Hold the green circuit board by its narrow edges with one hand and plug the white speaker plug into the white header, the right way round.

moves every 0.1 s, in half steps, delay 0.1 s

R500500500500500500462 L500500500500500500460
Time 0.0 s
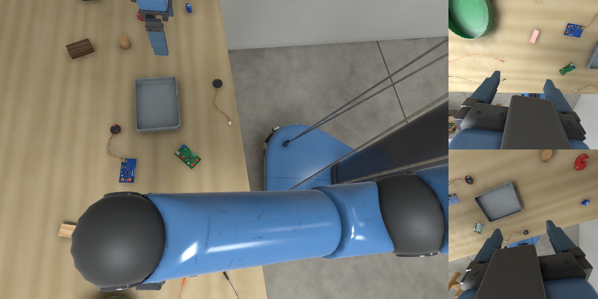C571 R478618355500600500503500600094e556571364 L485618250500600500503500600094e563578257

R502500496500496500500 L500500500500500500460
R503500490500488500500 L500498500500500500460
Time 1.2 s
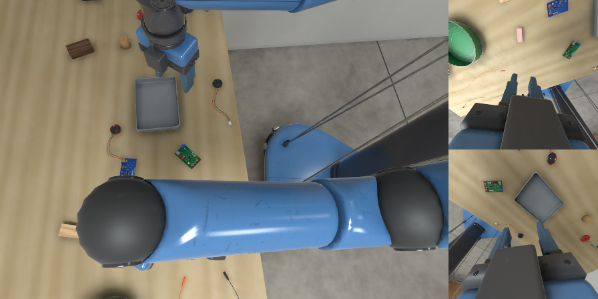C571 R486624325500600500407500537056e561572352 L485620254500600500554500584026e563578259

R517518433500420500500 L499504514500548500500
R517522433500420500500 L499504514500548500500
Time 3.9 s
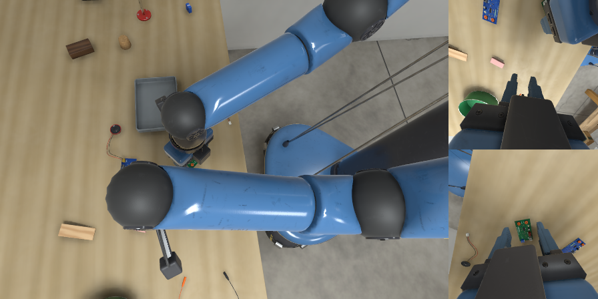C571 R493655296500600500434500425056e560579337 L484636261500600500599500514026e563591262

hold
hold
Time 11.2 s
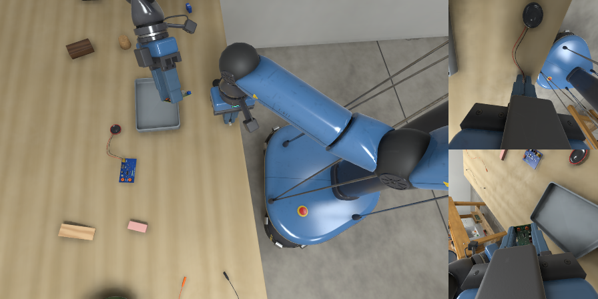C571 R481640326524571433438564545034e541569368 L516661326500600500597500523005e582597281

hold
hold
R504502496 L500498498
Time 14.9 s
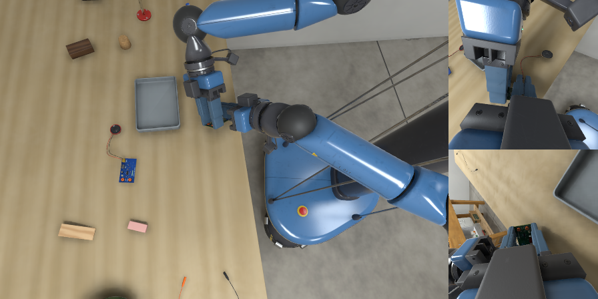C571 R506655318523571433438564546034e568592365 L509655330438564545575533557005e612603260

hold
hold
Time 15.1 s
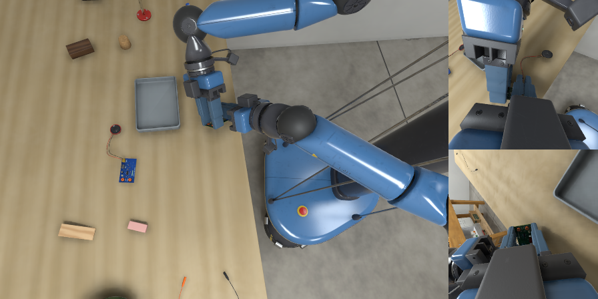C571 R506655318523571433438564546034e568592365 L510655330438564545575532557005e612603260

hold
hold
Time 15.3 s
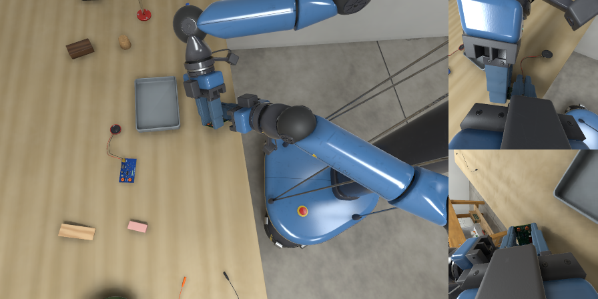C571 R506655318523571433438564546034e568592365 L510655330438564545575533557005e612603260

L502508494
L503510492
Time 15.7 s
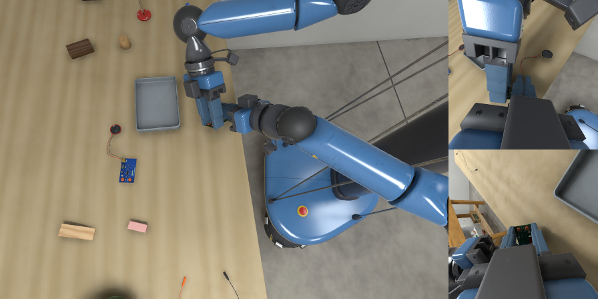C571 R506655318523571433438564546034e568592365 L510655330438563546575532557005e612603260

hold
hold
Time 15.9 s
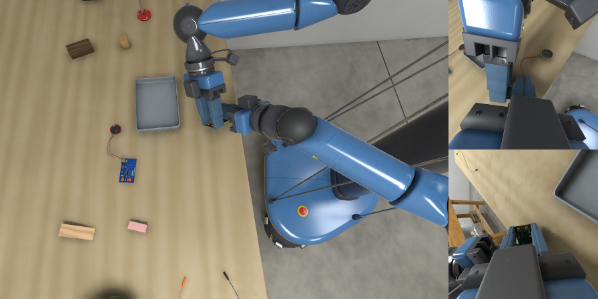C571 R506655318523571433438564546034e568592365 L510656330438563546575532557005e612603260

L500508494
L500506496
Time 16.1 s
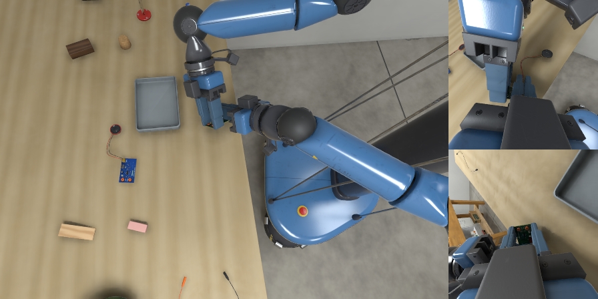C571 R506655318523571433438564546034e568592365 L510656330438564546575532557005e612603260

hold
hold
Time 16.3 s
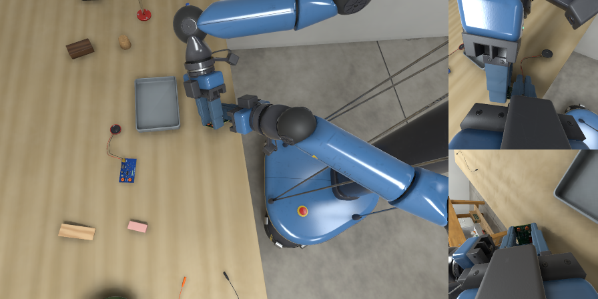C571 R506655318523571433438564546034e568592365 L510656330438564545575532557005e612603260

L500500500500500500500
hold
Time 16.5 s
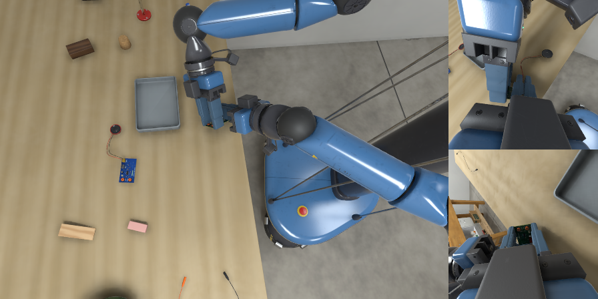C571 R506655318523571433438564546034e568592365 L510656330438564546575532557005e612603260

hold
hold
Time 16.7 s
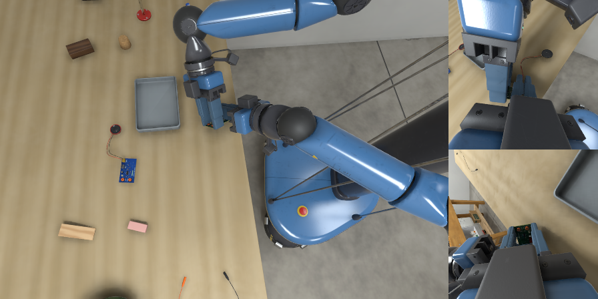C571 R506655318524571433438564546034e568592365 L510656330438564546575532557005e612603260

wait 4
L500500500500500500510
L500500500500500500507
hold
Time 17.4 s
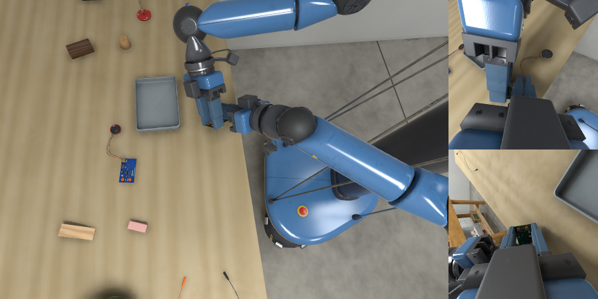C571 R506655318524570433438564546034e568592365 L510656330438564546575532557005e612603260

hold
hold
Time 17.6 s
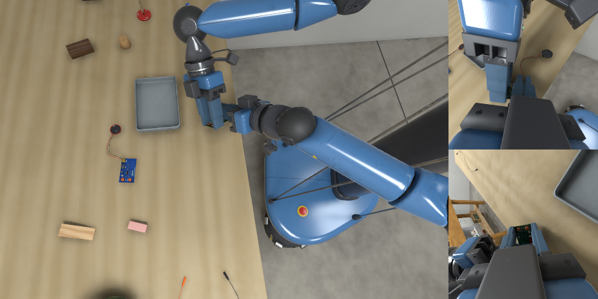C571 R506655318524570433438564546034e568592365 L510656330438564546575532557015e612603260

hold
L500498502
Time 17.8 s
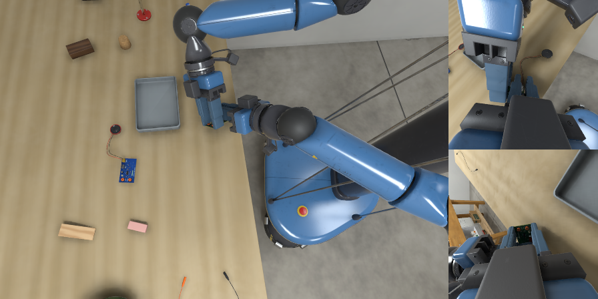C571 R506655318524571433438564546034e568592365 L510656330438564546575532557012e612603260

L496496506500498498500
L493494510
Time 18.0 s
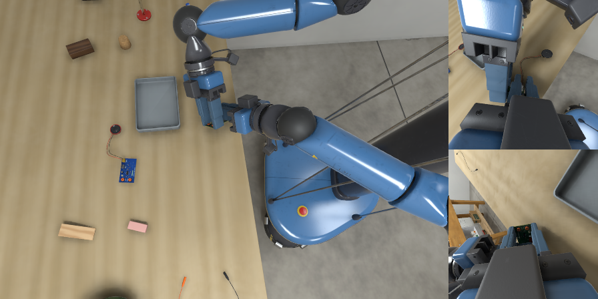C571 R506655318524571433438564546034e568592365 L509655330438564545575532558012e611603260

hold
hold
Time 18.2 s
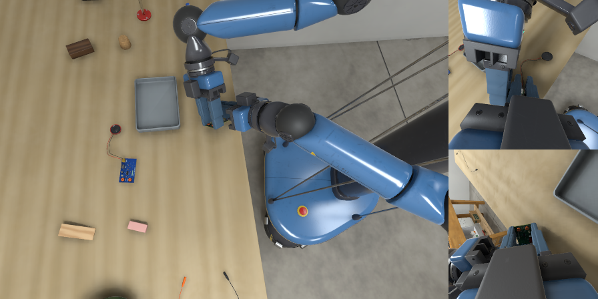C571 R506655318524571433438564546034e568592365 L509655331438564545575532558012e611603261

L502500500500500500494
hold
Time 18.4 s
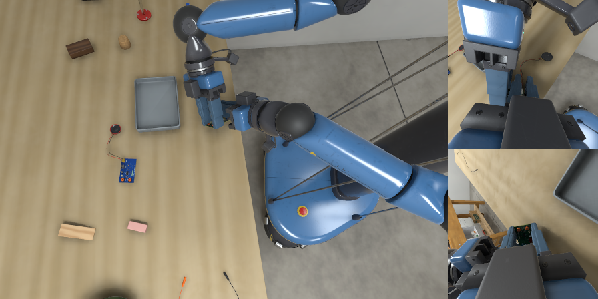C571 R506655318524571433438564546034e568592365 L509655331438564545575532558012e611603261

L500500500
hold
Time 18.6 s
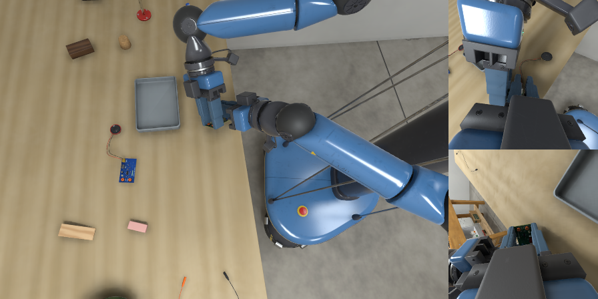C571 R506655318524571433438564546034e568592365 L509655331438564545575532558004e611603261

hold
hold
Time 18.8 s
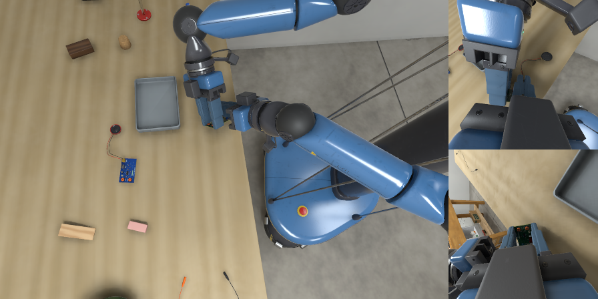C571 R506655318524571433438564546034e568592365 L509655331438564545575532558003e611603261

L500502498
hold
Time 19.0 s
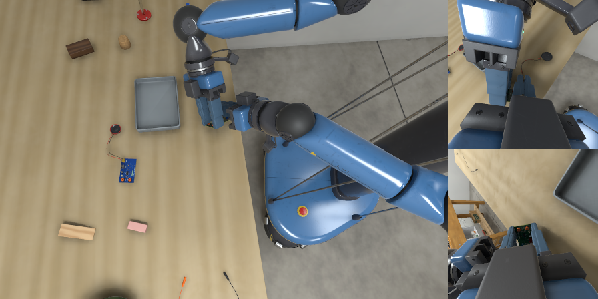C571 R506655318524571433438564546034e568592365 L509655331438564545575532558003e611603261

L502504496
L502506494
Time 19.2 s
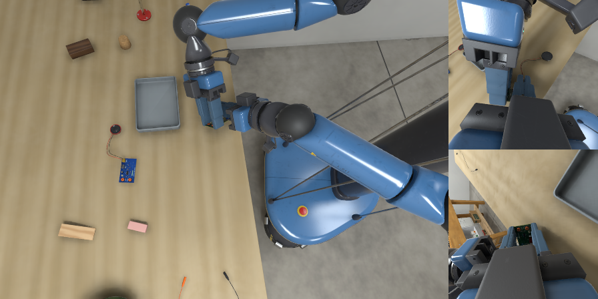C571 R506655318524571433438564546034e568592365 L509655331438564545575532558003e611603261

L502506494
L502508494
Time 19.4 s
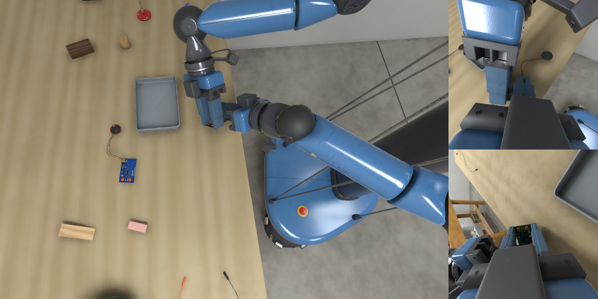C571 R506655318523571433438564546034e568592365 L509655330438564546575532558003e611603260

L503510492500500498500
L505512490
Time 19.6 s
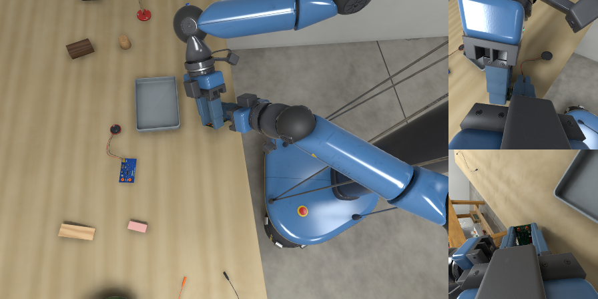C571 R506655318523571433438564546034e568592365 L509655330438563546575531558003e611603260

L505514488
L505516488
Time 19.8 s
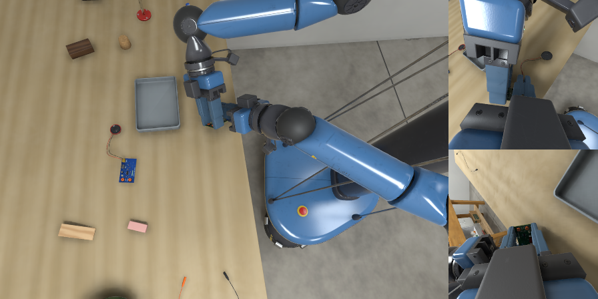C571 R506655318523571433438564546034e568592365 L509655330438563547575531558003e612603260

L505516486
L507518486
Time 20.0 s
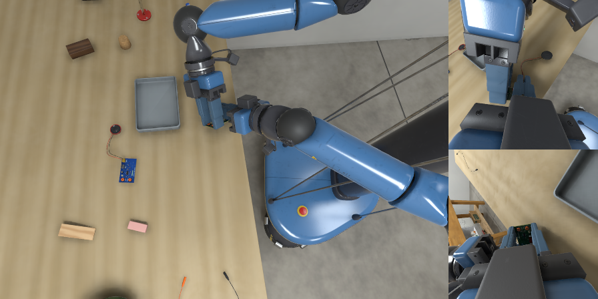C571 R506655318523571433438564546034e568592365 L510656330438563547575531558003e612603260

L505516486498498498500
L505518486
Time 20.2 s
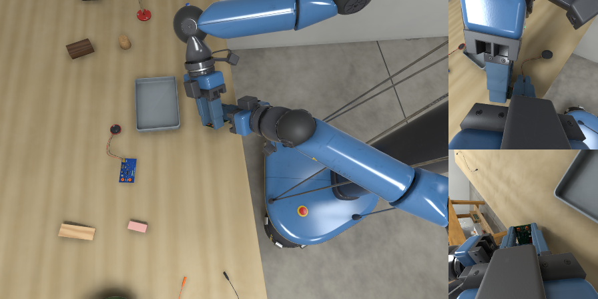C571 R506655318523570433438564546034e568592365 L510656330437562547575531559003e612603260

L507520484
L507520484496500496500
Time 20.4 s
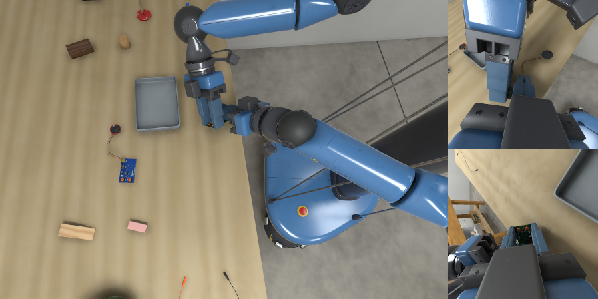C571 R506655318523570433438564546034e568592365 L510656330437561547575531559003e612603260

R498500500500500500500 L498502500500500498500
L500502500496498496500
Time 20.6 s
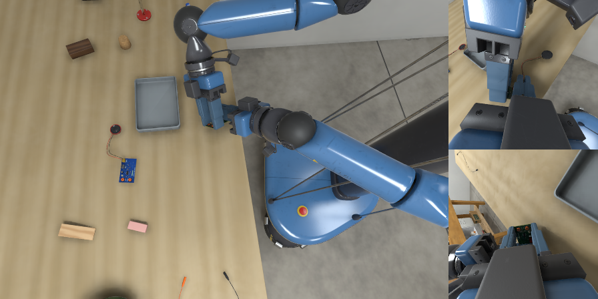C571 R506655318523570433438564546034e568592365 L510656330437561548575531559003e613603260

L500502500496498498500
L500502498
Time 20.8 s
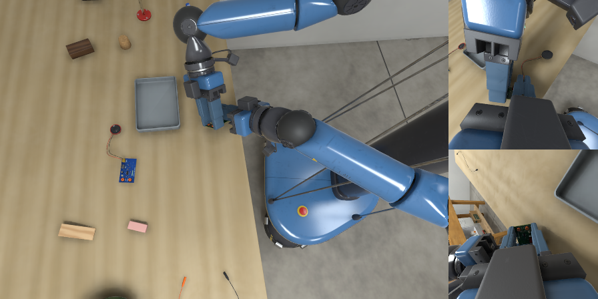C571 R506655317524570433438564546034e568592365 L510656329437562547575531559003e612603260

R500500498
hold
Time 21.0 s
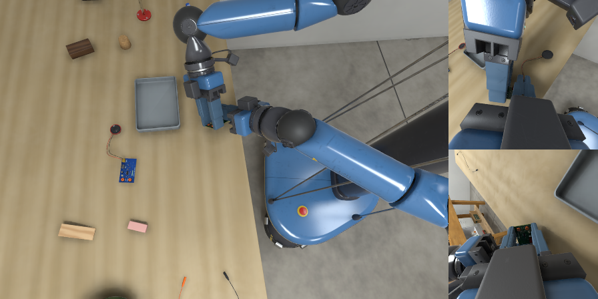C571 R506655317523570433438564546034e569592365 L510656329437562547575531559003e612603260

L500502500498500498510
hold
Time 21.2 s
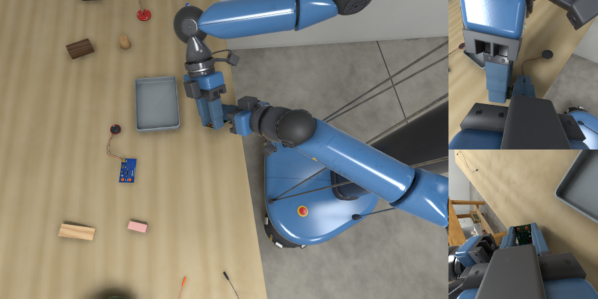C571 R506655317523570433438564546034e569592365 L510656330438563546575531558003e612603260

R498500500 L500502502498500498500
L502500500498500498500
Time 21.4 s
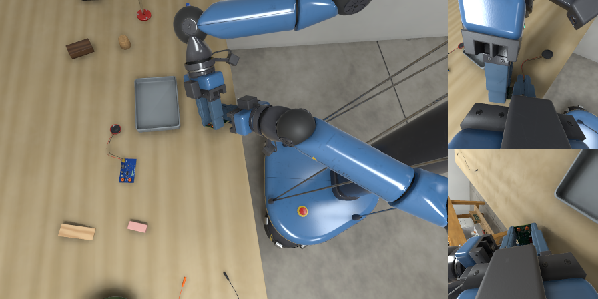C571 R506655317523570433438564546034e568592365 L510656330438564546575531558008e612603260

L502500498496500498500
L500498498
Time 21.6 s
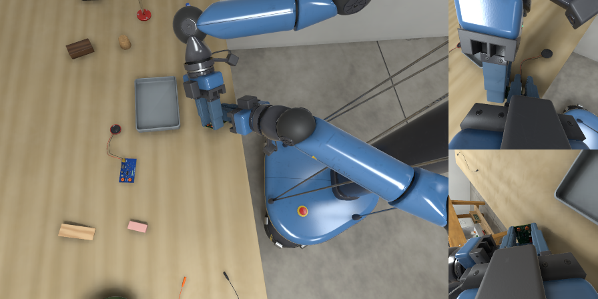C571 R506655317523570433438564546034e568592365 L510656329439565545575531558013e612603260

hold
L500498500
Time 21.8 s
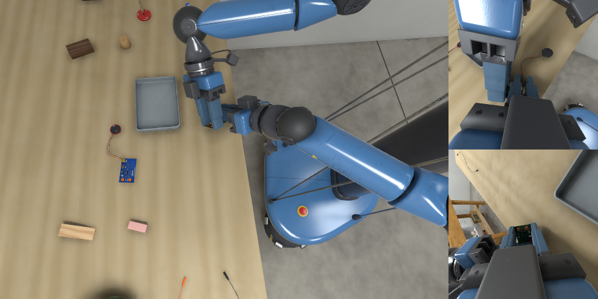C571 R506655317523570433438564546034e568592365 L510656329439565545575531558013e612603260

hold
hold
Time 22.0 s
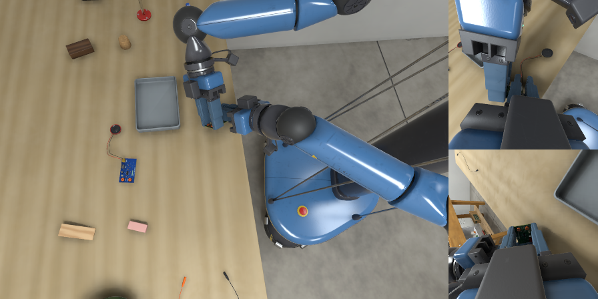C571 R506655317523570433438564546034e568592365 L510656329439565545575531558013e612603260

hold
L500500500500500498487
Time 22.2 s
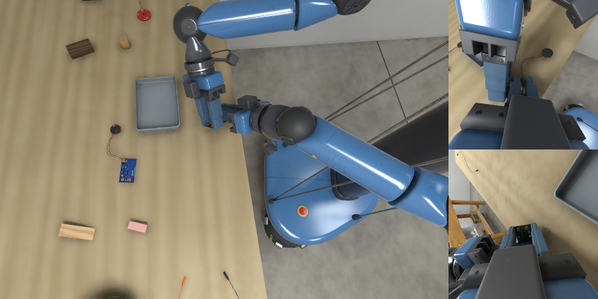C571 R506655317523570433438564546034e568592365 L510656329439565545575531558013e612603260

hold
hold
